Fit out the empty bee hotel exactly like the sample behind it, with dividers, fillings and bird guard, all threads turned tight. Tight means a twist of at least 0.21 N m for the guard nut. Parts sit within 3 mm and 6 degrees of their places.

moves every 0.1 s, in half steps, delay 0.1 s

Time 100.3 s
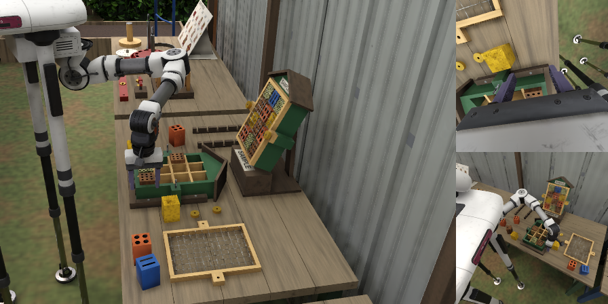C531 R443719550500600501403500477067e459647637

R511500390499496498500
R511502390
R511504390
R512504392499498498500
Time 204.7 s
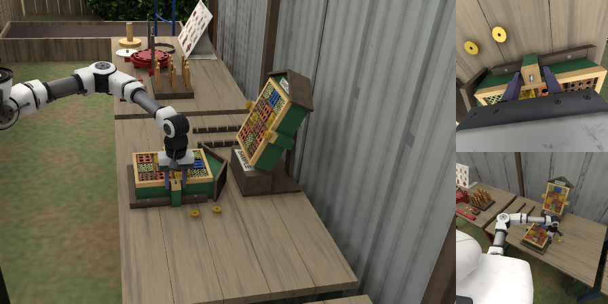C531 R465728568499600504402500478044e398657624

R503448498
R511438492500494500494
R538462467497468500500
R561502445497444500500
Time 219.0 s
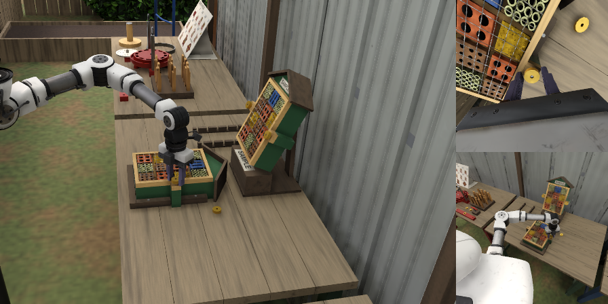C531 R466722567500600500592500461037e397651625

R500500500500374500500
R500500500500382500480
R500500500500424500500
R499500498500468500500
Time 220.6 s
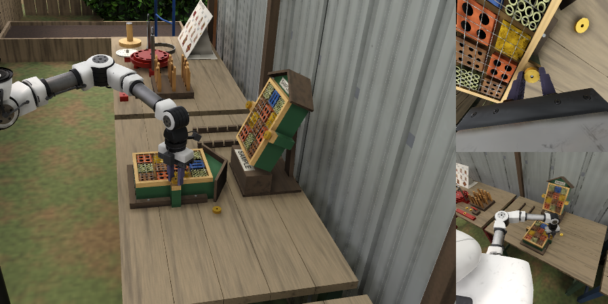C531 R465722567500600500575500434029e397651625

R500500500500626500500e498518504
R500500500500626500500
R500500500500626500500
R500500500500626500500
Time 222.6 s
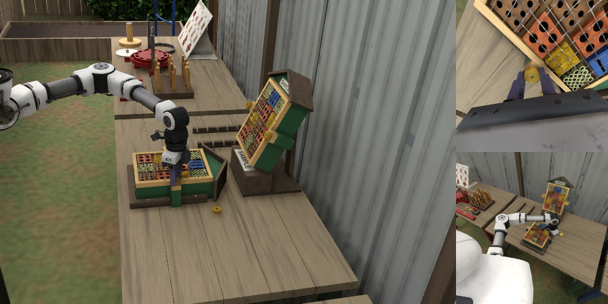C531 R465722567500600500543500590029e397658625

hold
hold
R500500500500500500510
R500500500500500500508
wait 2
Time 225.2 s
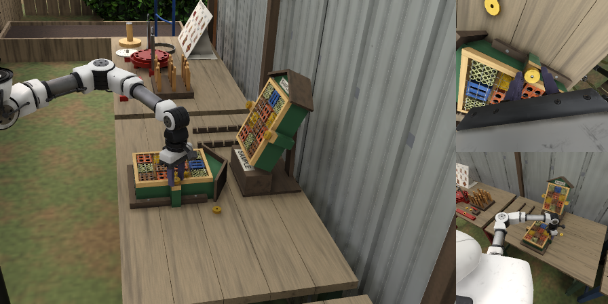C531 R466722567500600500462500407037e397654625

R500500500500374500500
R500500500500374500500
R500500500500374500500e498498501
R500500500500374500500
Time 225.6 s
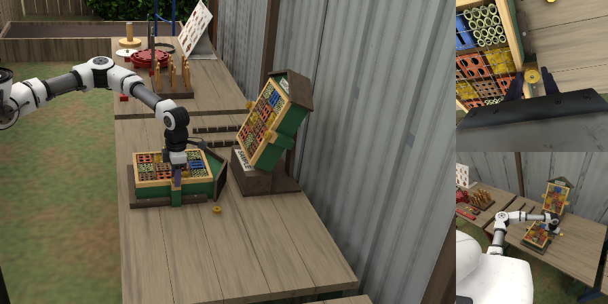C531 R465722567500600500538500408037e397653625

R500500500500374500500
R500500500500374500500
R499500498500374500500
R500500500500374500500
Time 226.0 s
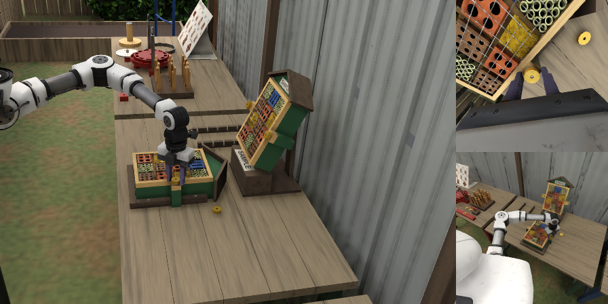C531 R466722567500600500596500472037e397651625

R500500500500382500481
R500500500500424500500
R500500500500468500500
hold
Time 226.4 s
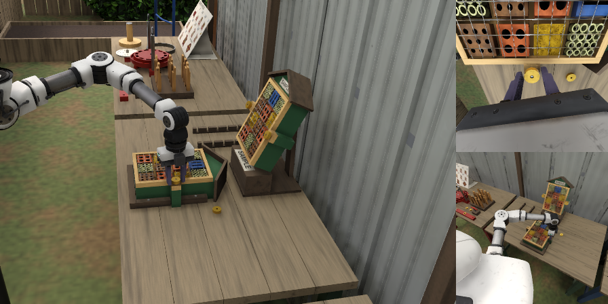C531 R465722567501600500588499547035e397649624

R500500500
hold
R500500500500510500500
R500500500500550500500
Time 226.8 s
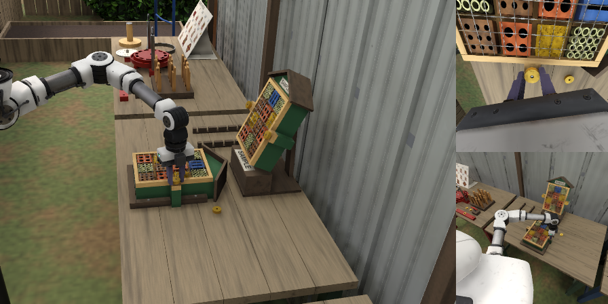C531 R465722567501600500588499548028e397649624

R500500500500594500500
R500500500500620500500
R500500500500626500500
R500500500500626500500
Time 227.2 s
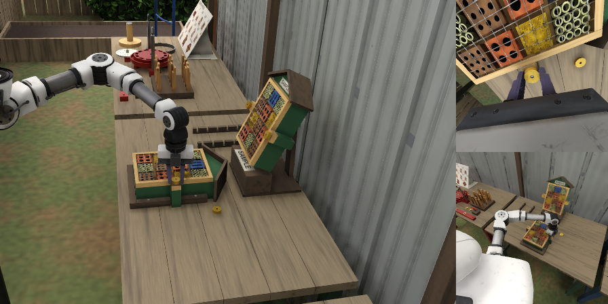C531 R465722567500600500599499484028e397651625

R500500500502626499500
R500500500502626499500e501516502
R500500500500626500500
R500500500500626500500
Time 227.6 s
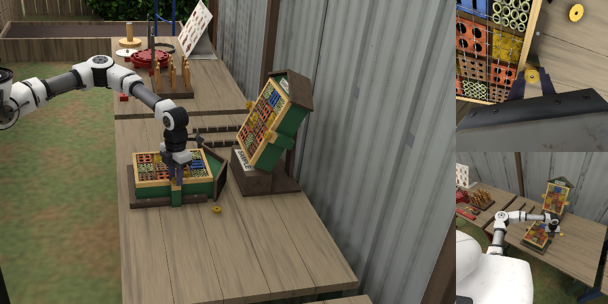C531 R465722567501600500559500419028e397652625

R500500500500626500500
R500500500500626500500
R500500500500626500500
R500500500500628500500
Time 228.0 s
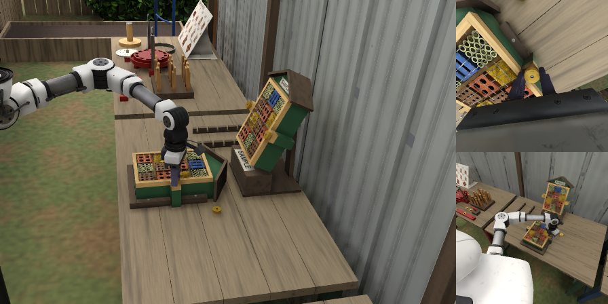C531 R465722567500600500475500403028e397654625

R500500500500628500500
R500500500502626499500
R500500500502626499500
R500500500500626500500
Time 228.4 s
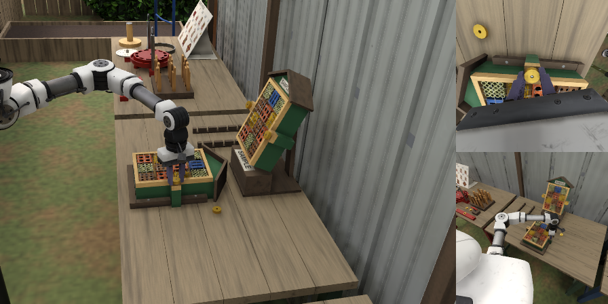C531 R465722567500600500405500470028e397656625

R500500500500626500500
R500500500500626500500e502512499
R500500500500626500500
R500500500500626500500
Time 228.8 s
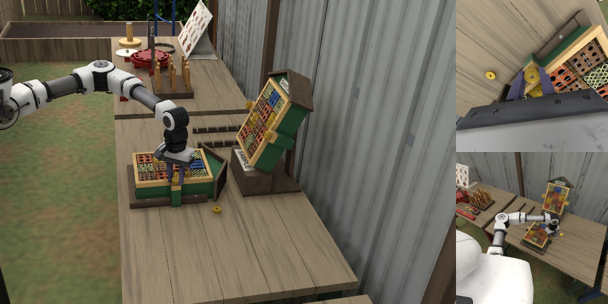C531 R465722567500600500417500555028e397658625

R500500500500626500500
R500500500500626500500
R500500500500626500500
R500500500500626500500
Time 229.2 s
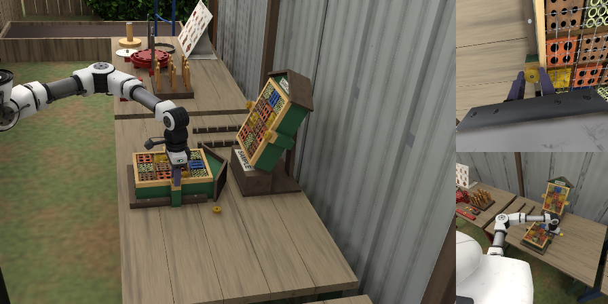C531 R465722567500600500490500600028e397658625

R500500500500618500500
R500500500500578500500
R500500500500532500500
hold
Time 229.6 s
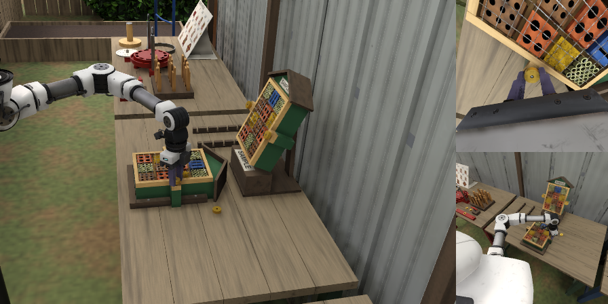C531 R465722567500600500553500585028e397659625

hold
R500500500500500500510
R500500500500500500508
hold
hold
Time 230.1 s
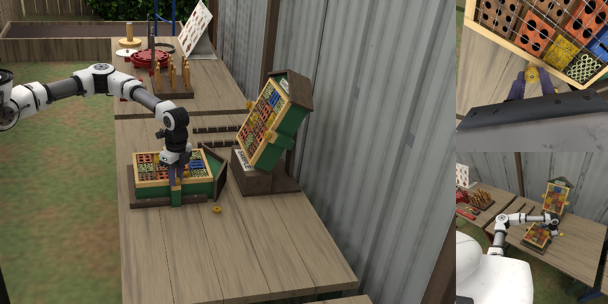C531 R465722567500600500555500583035e397659625

R500500500500492500500
R500500500500450500500
R500500500500404500500
R500500500500380500500
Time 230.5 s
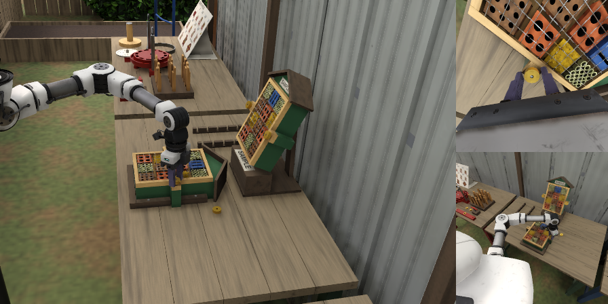C531 R465722567500600500535500594036e397659625

R500500500500376500500
R500500500500374500500
R500500500500374500500
R500500500500374500500
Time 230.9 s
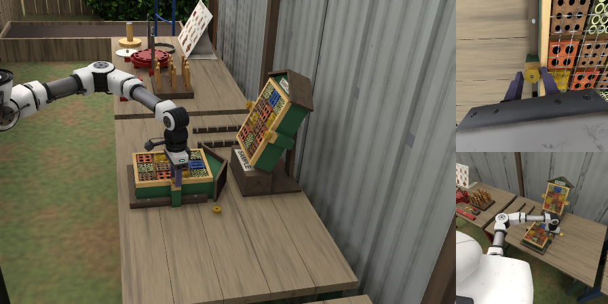C531 R465722567500600500450500587036e397657625

R500500500500374500500
R500500500500374500500
R500500500500374500500
R500500500500374500500
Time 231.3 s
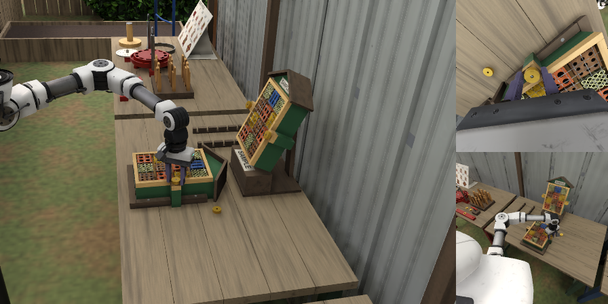C531 R465722567500600500401500516036e397655625

R500500500500374500500
R500500500500374500500e498498501
R500500500499374498500
R500500500500374500500
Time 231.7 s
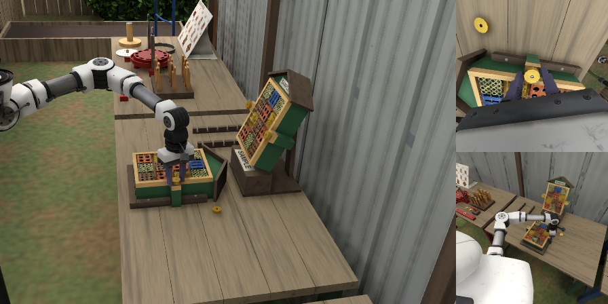C531 R465722567500600500426500433036e397654625

R500500500500374500500
R500500500500374500500
R500500500500374500500
R500500500500374500500
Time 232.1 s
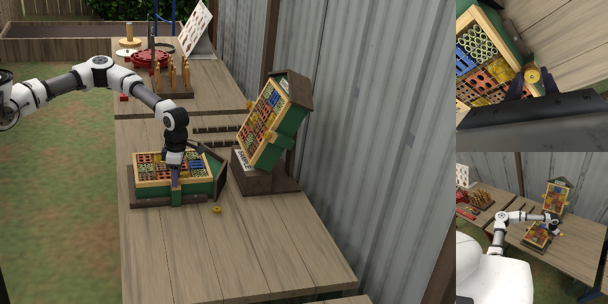C531 R465723567500600500506500400036e397652625

R500500500500374500500
R499500498500374500500
R500500500500374500500
R500500500500374500500
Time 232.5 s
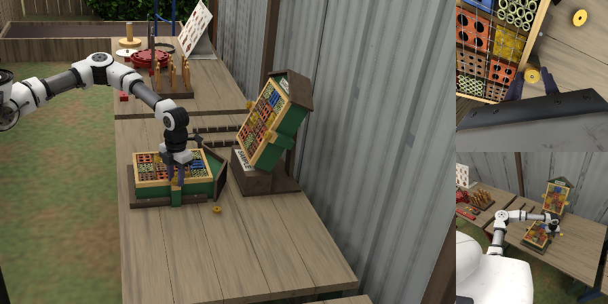C531 R465723567500600500581500442036e397649624

R500498500500374500500
R499500498500374500500
R500500500500382500481
R500500500500424500500
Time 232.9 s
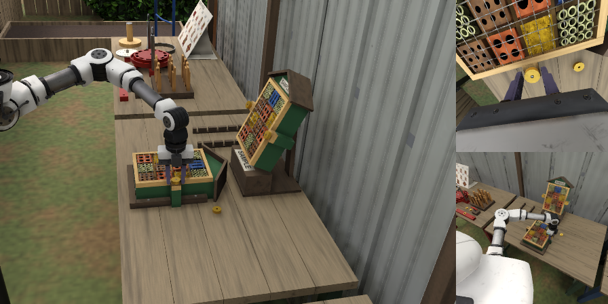C531 R465723567500600500596500526036e397646623

R500500500500468500500
hold
R500500500500508500500
R500500500500550500500
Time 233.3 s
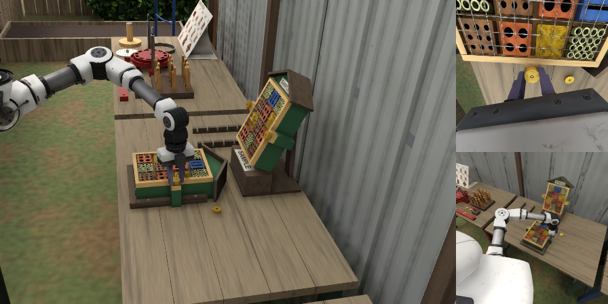C531 R465722567500600500588500548027e397644622

R500500500500596500500
R500500500500622500500
R500500500500626500500
R500500500500626500500e501522504
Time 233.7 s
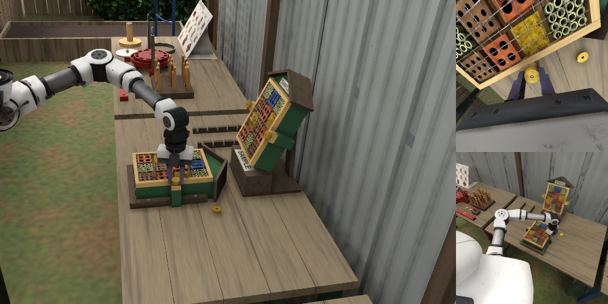C531 R465722567500600500599500484027e397646623

R500500500500626500500
R500500500500626500500
R500500500500626500500
R500500500500626500500
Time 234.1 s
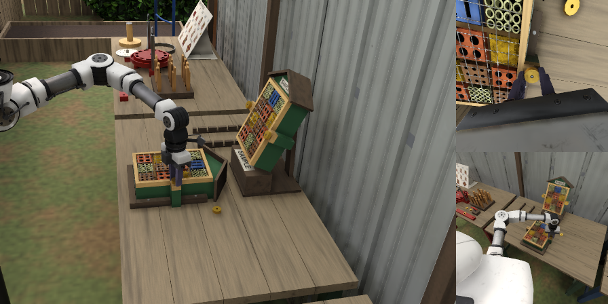C531 R465722567500600500549500413027e397650624

R500500500500626500500
R500500500500626500500
R500500500500626500500
R500500500500626500500
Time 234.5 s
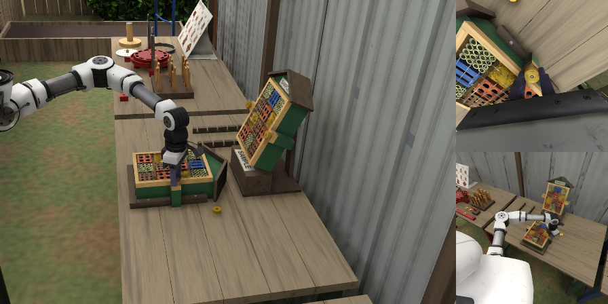C531 R465723567500600500453500411027e397653625

R500500500500626500500
R500500500500626500500
R500500500500626500500
R500500500500626500500
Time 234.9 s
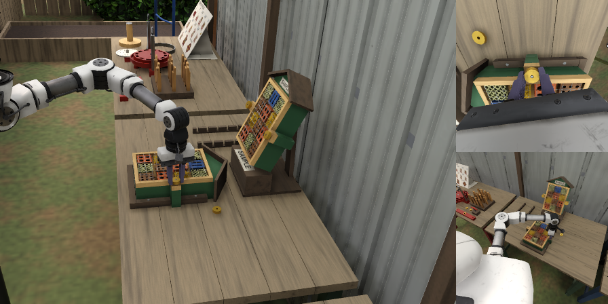C531 R465723567500600500405500470027e397654625

R500500500499626498500
R500500500499626498500
R500500500500626500500
R500500500500628500500
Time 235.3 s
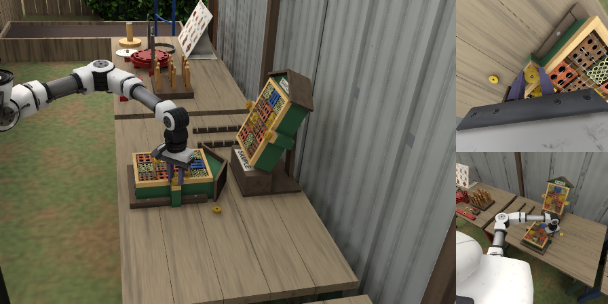C531 R465723567500600500423500564027e397656625

R500500500500628500500
R500500500500626500500
R500500500500626500500
R500500500500626500500
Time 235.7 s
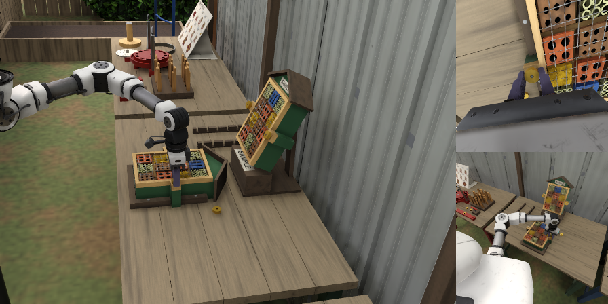C531 R465723567500600500491500600027e397657625

R500500500500618500500
R500500500500576500500
R500500500500532500500
hold
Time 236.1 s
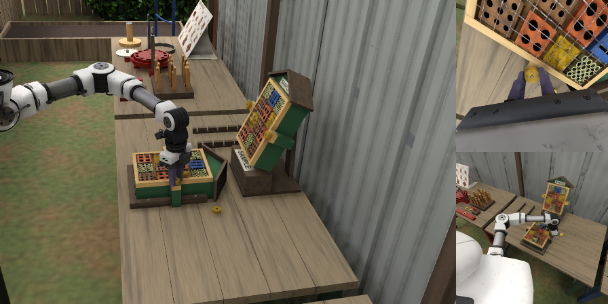C531 R465723567500600500554500584027e397658625

hold
R500500500500498500510
hold
hold
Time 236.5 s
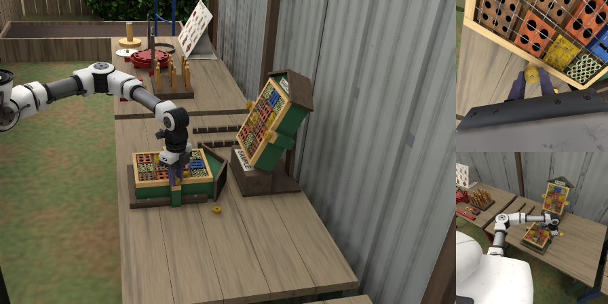C531 R465723567500600500555500584027e397658625

hold
hold
hold
R500500500500492500500
R500500500500452500500
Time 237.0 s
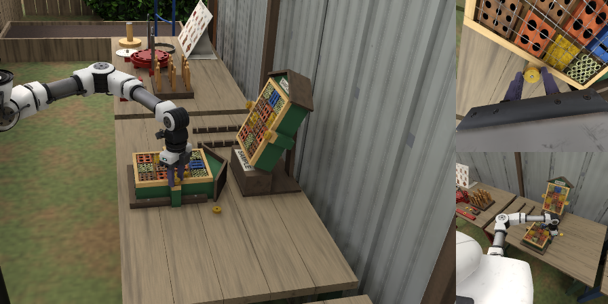C531 R465723567500600500554500584037e397658625

R500500500500406500500e500502500
R500500500500382500500
R500500500500376500500
R500500500500376500500
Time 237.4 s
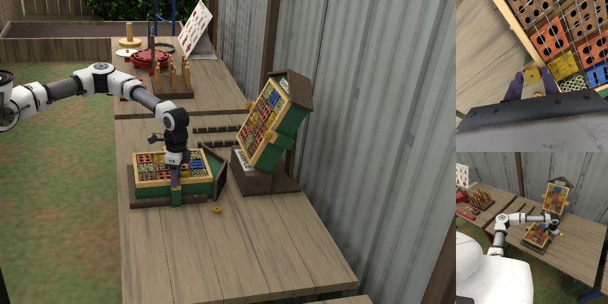C531 R465723567500600500493500600037e397658625

R500500500500374500500
R500500500500374500500
R500500500500376500500
R500500500500376500500e500496500
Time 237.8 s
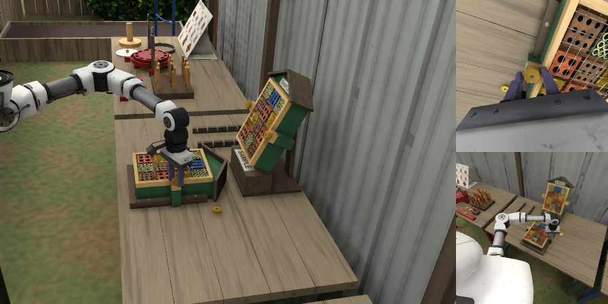C531 R465723567500600500425500566037e397656625

R500500500500376500500
R500500500500374500500
R500500500500374500500
R500500500500376500500
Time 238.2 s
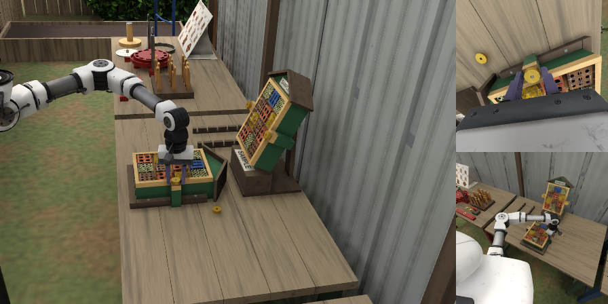C531 R465723567500600500401500484037e397655625

R500500500500384500480
R500500500500424500500
hold
R500500500500494500500
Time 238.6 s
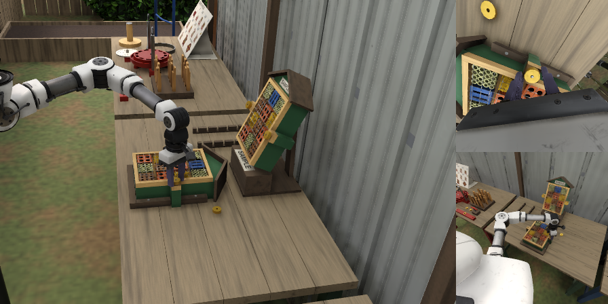C531 R465723567500600500439500421037e397653625

hold
hold
R500500500500508500500
R500500500500548500500
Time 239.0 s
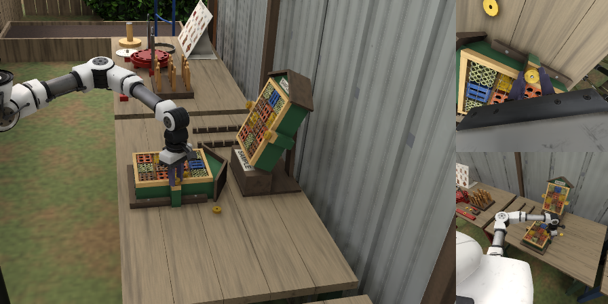C531 R465723567500600500441500419027e397653625

R500500500500590500500
R500500500500612500500
R500500500500616500500
R500500500499618498500
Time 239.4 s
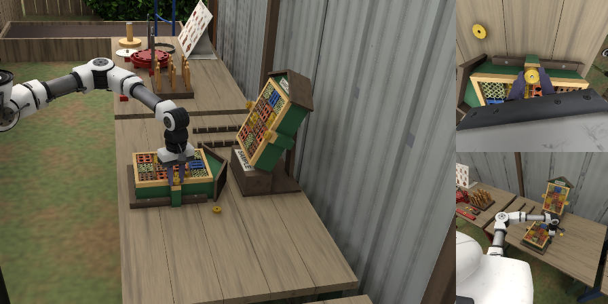C531 R465723567500600500409500459027e397654625

R500500500499620498500
R500500500500618500500
R500500500502618499500
R500500500502618499500
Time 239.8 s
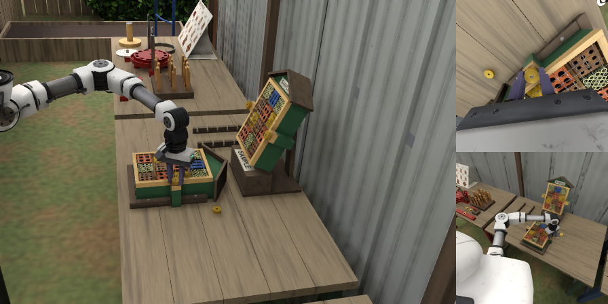C531 R465723567500600500408500540027e397656625

R500500500500616500500
R500500500500598500500
R500500500500576500500
R500500500500556500500
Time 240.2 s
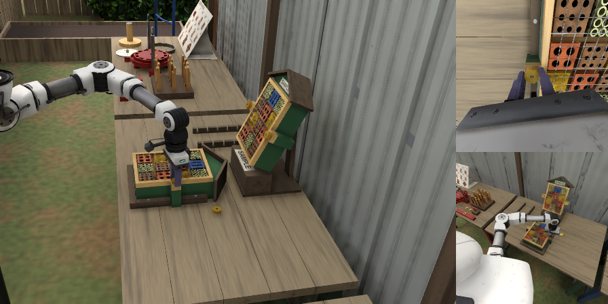C531 R465723567500600500463500593027e397657625

R500500500500542500500
R500500500500524500500
hold
hold
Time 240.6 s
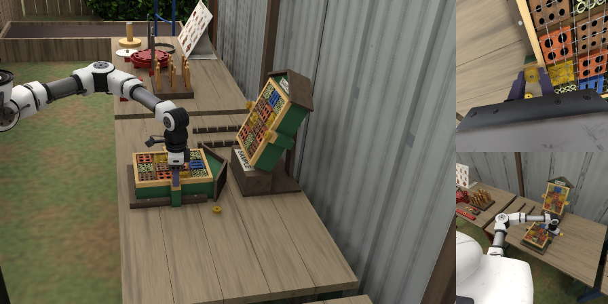C531 R465723567500600500491500600027e397657625

R500500500500504500513
hold
R500500500500502500500
hold
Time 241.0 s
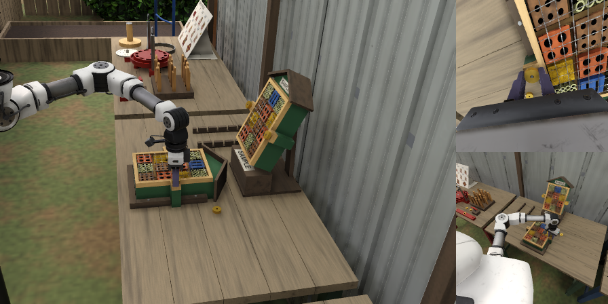C531 R465723567500600500493500600029e397657625

hold
hold
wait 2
R500486500
R504470499500496500500
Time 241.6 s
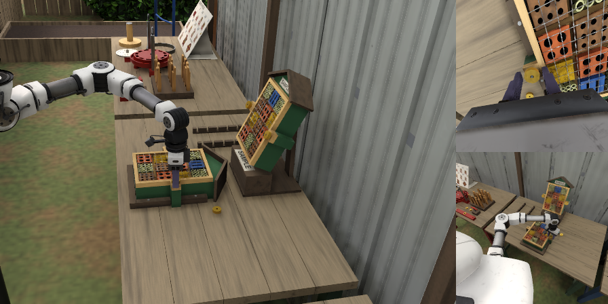C531 R465723567500600500493500600040e397657625

R521462495500482500500
R540468490500462500497
R558486487500440500500
R567504486500426500500
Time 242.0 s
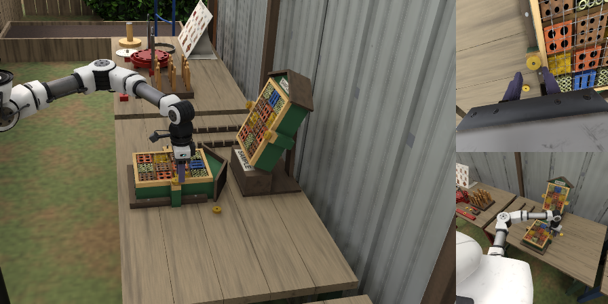C531 R473716566500600500469500595040e401654620

R569516486500420500500
R569518486502420499500
R567522486502420499500
R565526484502418499500
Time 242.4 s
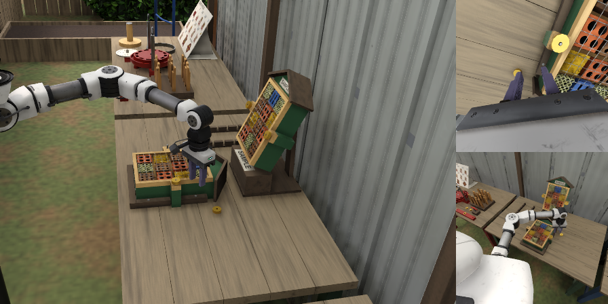C531 R487719562500600500422500563037e410656608

R560536488500418500500
R556544488502418499500
R544554492502420499500
R532560493500422497500
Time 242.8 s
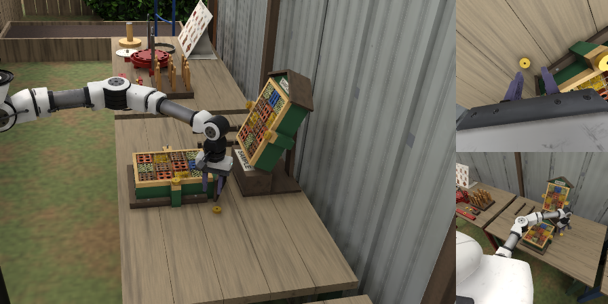C531 R497726560499600500401499517037e415660598

R518554497500440497500
R509540498502460499500
R502522499500480500500
R500510500
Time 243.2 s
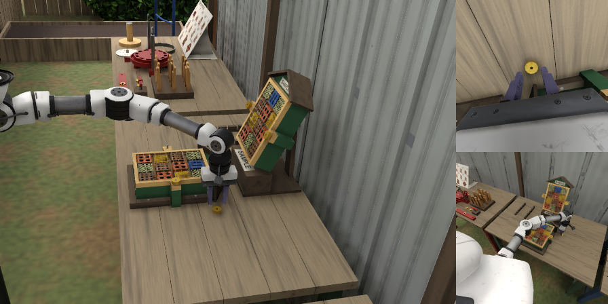C531 R501736559500600500402500478037e417666592

hold
hold
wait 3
R502508499
R502518499
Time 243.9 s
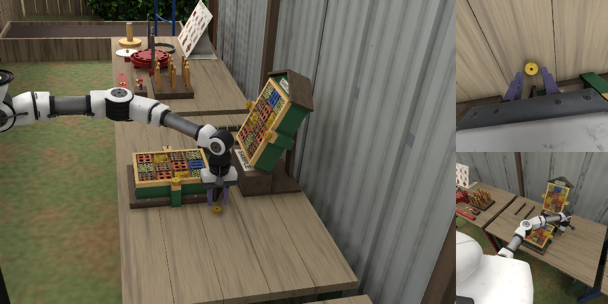C531 R501736559500600500403500477037e417666592

R502528499
R500532500
R499528498
R500522500
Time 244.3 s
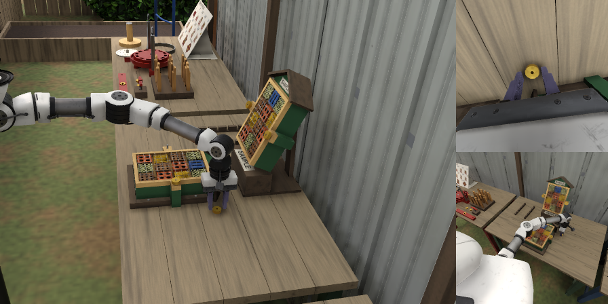C531 R501741559500600500403500477037e418669591

R500512500
hold
hold
R500500500500500500481
